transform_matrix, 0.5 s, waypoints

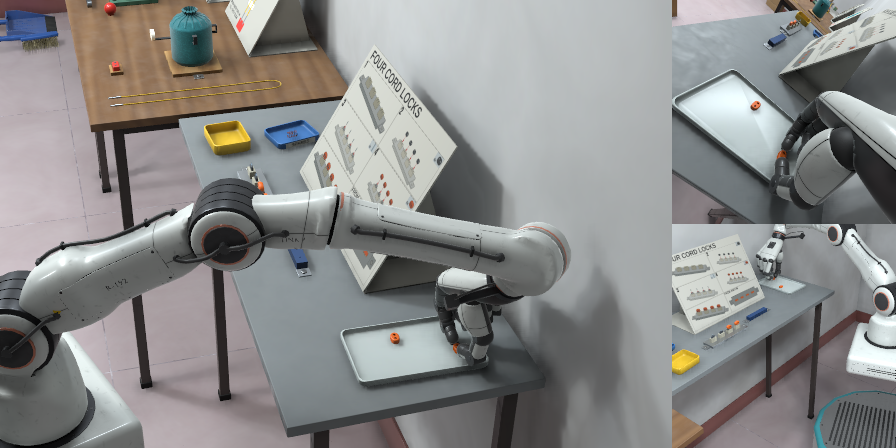R 645 -299 8, 0 0 -100, 24 97 0, 4, tips 24 47 155, 25 83 157, 9 62 97, -14 58 86, -30 57 78. Base. Camera -268 -1226 1077, 49 68 -55, 82 -58 1
matrix: -0.972 0.236 0.000 0.645 0.236 0.972 0.003 -0.299 0.000 0.003 -1.000 0.008; gripper: 0.004; thumb: 0.024 0.047 0.155; index: 0.025 0.083 0.157; middle: 0.009 0.062 0.097; ring: -0.014 0.058 0.086; little: -0.030 0.057 0.078
base: 0.000 0.000 0.000

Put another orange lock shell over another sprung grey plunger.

matrix: -0.970 0.244 0.001 0.641 0.244 0.970 0.004 -0.291 0.000 0.004 -1.000 0.067; gripper: 0.000; thumb: 0.025 0.051 0.153; index: 0.026 0.080 0.156; little: -0.030 0.057 0.079
